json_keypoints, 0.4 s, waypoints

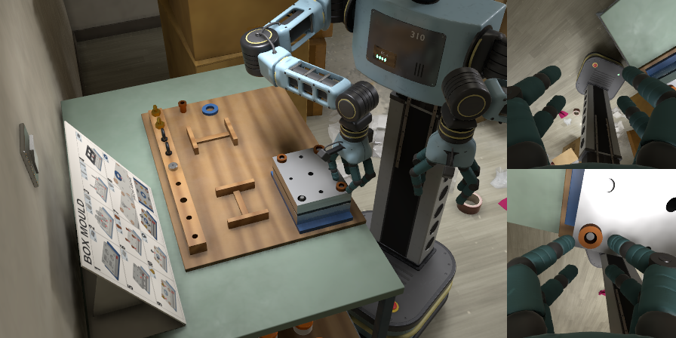R 389 57 108, -1 0 -100, -27 -96 0, 32, tips 19 -24 131, 19 24 131, -19 23 131, -19 -24 131. L 420 279 246, -1 0 -100, 39 -92 0, 61, tips 19 39 131, 19 -39 131, -19 -38 131, -19 38 131. Base. Camera 1223 560 1037, -53 -51 -68, -67 74 -4
{"right": {"points": [390.1, 56.6, 228.0, 396.4, 81.7, 107.9, 382.6, 31.6, 108.0], "thumb": [18.6, -24.1, 131.0], "index": [18.6, 24.0, 131.1], "middle": [-18.6, 23.4, 130.8], "ring": [-18.6, -23.7, 131.0]}, "left": {"points": [421.2, 279.7, 366.4, 436.0, 242.0, 246.5, 404.7, 316.6, 246.4], "thumb": [18.7, 38.5, 131.1], "index": [18.6, -38.5, 130.8], "middle": [-18.6, -37.7, 131.3], "ring": [-18.6, 37.9, 131.3]}, "base": [0.0, 0.0, 0.000]}

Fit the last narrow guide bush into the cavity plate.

{"right": {"points": [390.0, 7.6, 256.8, 394.8, 34.5, 136.8, 380.3, -18.1, 136.8], "thumb": [18.6, -25.1, 131.0], "index": [18.6, 26.0, 131.1], "middle": [-18.6, 25.4, 130.8], "ring": [-18.6, -25.8, 131.0]}, "left": {"points": [421.2, 279.5, 366.5, 436.1, 241.8, 246.5, 404.7, 316.7, 246.5], "ring": [-18.6, 38.0, 131.3]}, "base": [0.1, 0.1, 0.000]}
